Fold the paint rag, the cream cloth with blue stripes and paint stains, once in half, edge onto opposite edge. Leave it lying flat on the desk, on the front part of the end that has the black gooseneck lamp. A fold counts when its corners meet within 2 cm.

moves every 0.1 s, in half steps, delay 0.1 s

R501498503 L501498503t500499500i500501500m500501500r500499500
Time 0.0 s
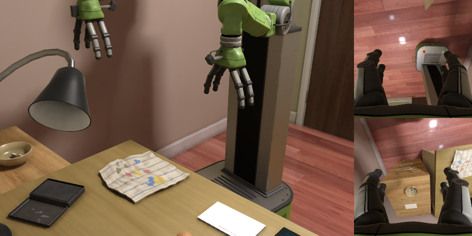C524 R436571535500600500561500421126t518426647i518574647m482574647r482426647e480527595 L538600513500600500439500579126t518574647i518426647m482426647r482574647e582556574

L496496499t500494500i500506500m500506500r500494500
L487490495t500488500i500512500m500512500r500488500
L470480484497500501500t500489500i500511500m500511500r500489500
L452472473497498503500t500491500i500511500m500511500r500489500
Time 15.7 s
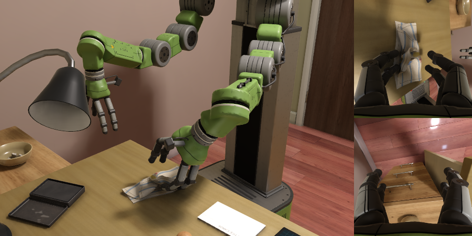C524 R435631535500600500561500421126t518426647i518574647m482574647r482426647e480588595 L494624447445581520455452575066t518541647i518459647m482456646r482540647e556581507

Re499496497 L513448500472488477500m500501500e489510530
L511446506472488477500
L507446511472488477500m500502500
L505446515474488477500
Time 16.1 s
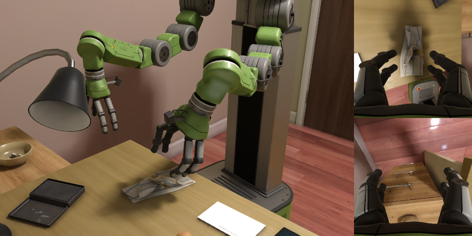C524 R435631535500600500561500421126t518426647i518574647m482574647r482426647e480588595 L497613447458591498443475578069t518543647i518457646m482456646r482542647e554582514

L501450520474490477500
L499452519475490480500
L498464516482492485500
L500474511487494489500
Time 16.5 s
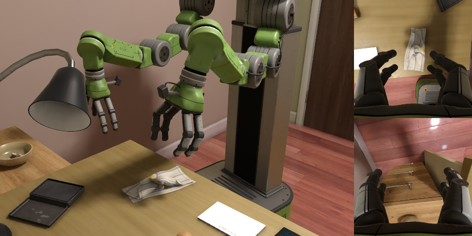C524 R435631535500600500561500421126t518426647i518574647m482574647r482426647e480588595 L497604450471594480435496576070t518543647i518457646m482457646r482542647e550582521

L502488507
L500494504
hold
hold
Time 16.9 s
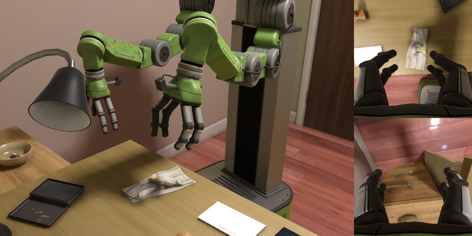C524 R436631535500600500561500421126t518426647i518574647m482574647r482426647e480588595 L497603450474594477434500575070t518543647i518457646m482457646r482542647e549582522

L499506502501502498500t500497500i500503500m500503500r500497500
L498512499500504496500t500492500i500509500m500509500r500492500
L497524497498506493500t500488500i500512500m500512500r500488500
L495530496498508493500t500488500i500512500m500512500r500488500
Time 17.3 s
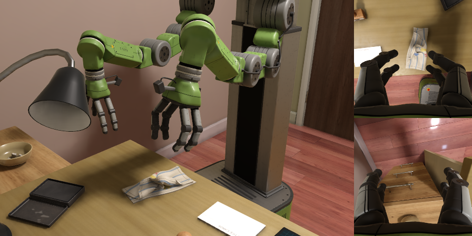C524 R435631535500600500561500421126t518426647i518574647m482574647r482426647e480588595 L497606449476595478436502577055t518535647i518465647m482464646r482536647e548582521

L493536495499510491500t500488500i500512500m500512500r500488500
L493536495499510491500t500493500i500511500m500511500r500489500
L495538496499508491500t500491498i500512497m500512497r500487497
L497536497499508491500t500498500i500501500m500501500r500498500
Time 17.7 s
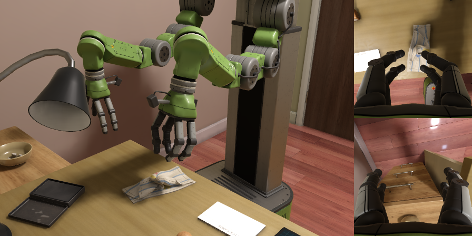C524 R435631535500600500561500421126t518426647i518574647m482574647r482426647e480588595 L495614448481596479441506581029t518523646i518479646m482478646r482521646e547584520

L496536499499510491500t500497499i500504499m500504499r500496499
L496536499499510491500t500488496i500518494m500518494r500482494
L496534499499508491500t500500501i500500501m500500501r500501501
L498532499499508491500
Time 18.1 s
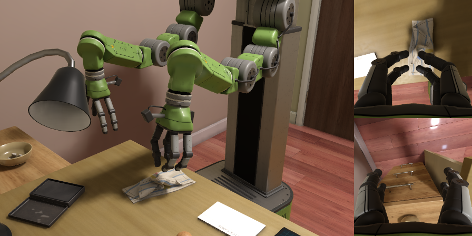C524 R435631535500600500561500421126t518426647i518574647m482574647r482426647e480588595 L495622447486597480447510584010t518515644i518489643m482489643r482511643e545586520

L499530502498508493500t500506502
L499526502498506493500
L499520502498504495500
L499516502500504496500
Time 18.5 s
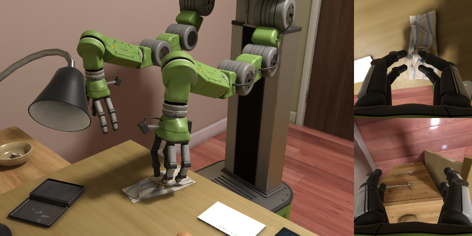C524 R435631535500600500561500421126t518426647i518574647m482574647r482426647e480588595 L494628447490597480452513587025t518521646i518480647m482479646r482521647e544588520

L501510503499504497500
L501504503
hold
hold
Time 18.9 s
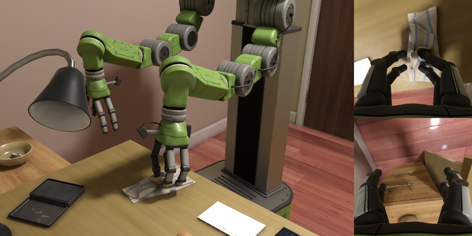C524 R435631535500600500561500421126t518426647i518574647m482574647r482426647e480588595 L495629447491597480453514587025t518521646i518480647m482479646r482521647e544589520

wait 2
Lt500496500i500505500m500505500r500495500
hold
Lt500496500i500505500m500505500r500495500
Lt500496500i500505500m500505500r500495500
Lt500496500i500505500m500505500r500495500
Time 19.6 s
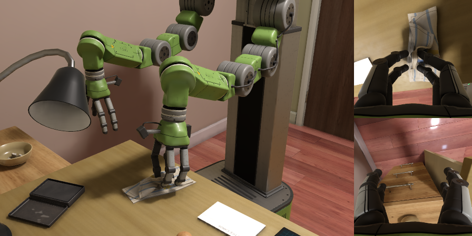C524 R435631535500600500561500421126t518426647i518574647m482574647r482426647e480588595 L495629447491597480453514587016t518516646i518484647m482484647r482516647e544589520

Lt500496500i500505500m500505500r500495500
Lt500496500i500505500m500505500r500494500
Lt500496500i500505500m500505500r500494500
Lt500496500i500505500m500505500r500494500
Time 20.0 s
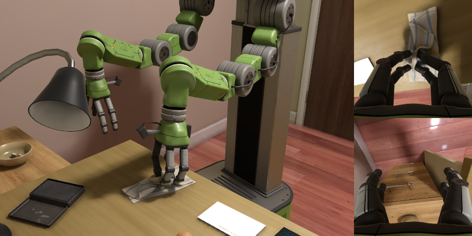C524 R435631535500600500561500421126t518426647i518574647m482574647r482426647e480588595 L495629447491597480453514587005t518511646i518490647m482490647r482509647e544589520

Lt500496501i500506500m500505500r500494500
Lt500495500i500506499m500506499r500493499
Lt500494500i500507499m500507499r500493499
Lt500496499i500504498m500504498r500495498
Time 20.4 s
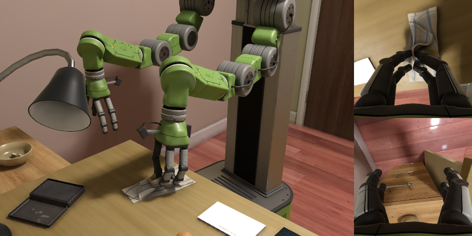C524 R435631535500600500561500421126t518426647i518574647m482574647r482426647e480588595 L495629447491597480453514587001t518508648i518492649m482491648r482507649e544589520

Lt500484492i500523488m500522489r500477488
Lt500473483i500539473m500538474r500461473
Lt500465475i500549460m500548461r500452460
Lm500548462
Lt500466476i500549461m500546463
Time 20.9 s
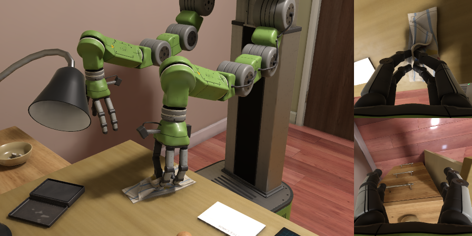C524 R435631535500600500561500421126t518426647i518574647m482574647r482426647e480588595 L495629447491597480453514587000t518507648i518492648m482493647r482506648e544589520

Lr500453461
L502498501
hold
hold
hold
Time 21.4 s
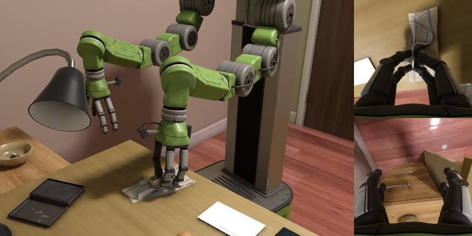C524 R435631535500600500561500421126t518426647i518574647m482574647r482426647e480588595 L495629446491597480453514587000t518507648i518492648m482492647r482506648e544589520

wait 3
Re498496499 L499492504502500501500e495498492
L493482506506500502500e494486487
L486468514513498505500e490470486
L477462526519498507500e487462482
Re498500499 L468460533522496510500e487458484
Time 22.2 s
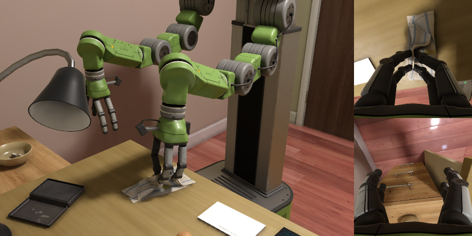C524 R435630535500600500561500421126t518426647i518574647m482574647r482426647e480587595 L493625448488598486453507588000t518507648i518492648m482493647r482506648e542584518

L464466538522496510500
L461470541522496510500
L460480545524498511500
L464484540520498510500
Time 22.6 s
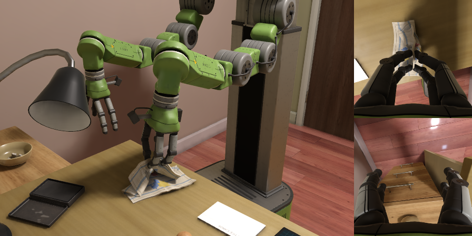C524 R435631535500600500561500421126t518426647i518574647m482574647r482426647e480587595 L485619456482598501450490586000t518507648i518492648m482493647r482506648e540577516

L473492532516498508500
L483496523511498504500
hold
hold
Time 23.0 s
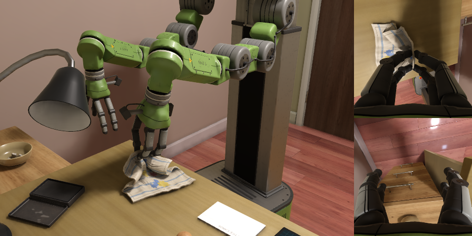C524 R435631535500600500561500421126t518426647i518574647m482574647r482426647e480587595 L480618462478597510450479584000t518507648i518492648m482493647r482506648e539574516

L501496503499500502500
hold
L501498503
hold
